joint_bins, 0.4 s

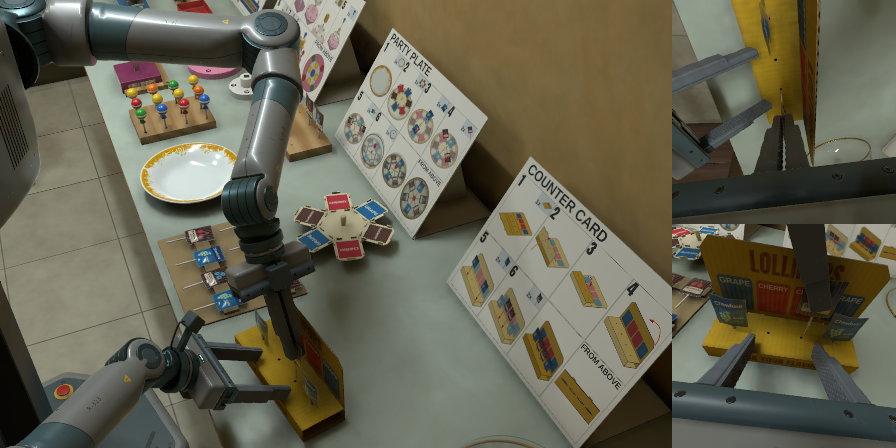R joints 58 50 -99 123 2 -40 -112, 559 -98 50, 60 54 -59, 67 -74 0, 86. L joints 87 14 -105 102 63 -56 50, 607 -96 119, 29 -33 -90, 75 67 0, 5. Torso joints 741. Base. Camera 814 -899 1091, -13 75 -65, 99 16 -1

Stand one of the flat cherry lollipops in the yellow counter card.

128 128 128 128 128 128 128 171 128 129 128 129 127 128 128 0 128 128 128 128
